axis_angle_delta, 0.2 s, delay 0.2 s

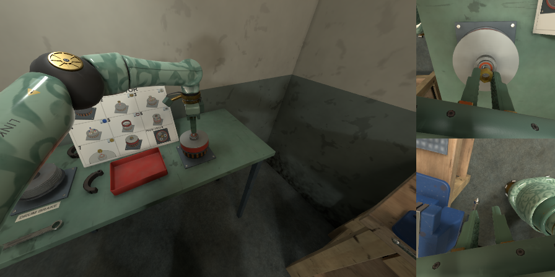R 205 -483 155, -1 -1 -100, -91 41 0, 21. L 629 154 147, -1 0 -100, 94 35 -1, 18. Base. Camera 175 14 484, 76 13 -64, 17 -99 0

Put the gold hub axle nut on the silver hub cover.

right position: 0.0 0.0 0.0
left position: -0.1 0.0 -1.2; rotation: -0.53 -0.85 -0.01 0.6; gripper: 0.0
base: 0.0 0.0 0.0
